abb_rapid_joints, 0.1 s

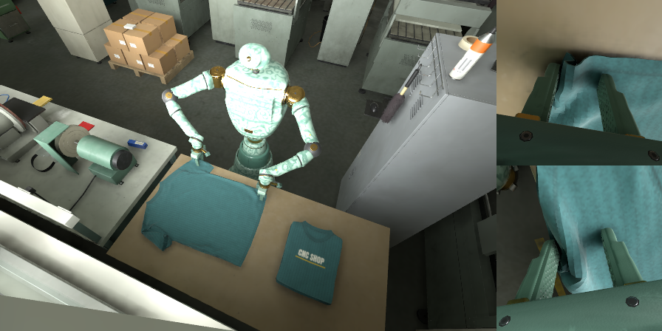R joints 87 46 -123 107 82 -63 -1, 408 -246 16, 7 -1 -100, 100 0 7, 44. L joints 66 41 -88 88 88 -83 -14, 487 236 16, 7 0 -100, 100 2 7, 39. Torso joints 366. Base. Camera 1163 388 1283, -55 -21 -81, -38 93 2
T_ROB_R: MoveAbsJ [87.2,46.3,-123.0,107.2,82.1,-63.4,-0.7], vmax, fine, tool0;
T_ROB_R: g_MoveTo 43.6;
T_ROB_L: MoveAbsJ [66.0,41.2,-87.6,88.0,88.2,-83.1,-14.2], vmax, fine, tool0;
T_ROB_L: g_MoveTo 38.8;
Set_torso [366.1];
Set_base [0.0,0.0,0.0];

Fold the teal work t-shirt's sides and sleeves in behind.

T_ROB_R: MoveAbsJ [87.3,46.1,-123.0,106.8,83.3,-63.6,-1.5], vmax, fine, tool0;
T_ROB_R: g_MoveTo 35.6;
T_ROB_L: MoveAbsJ [66.0,41.0,-87.7,87.7,88.9,-83.4,-14.4], vmax, fine, tool0;
T_ROB_L: g_MoveTo 32.8;
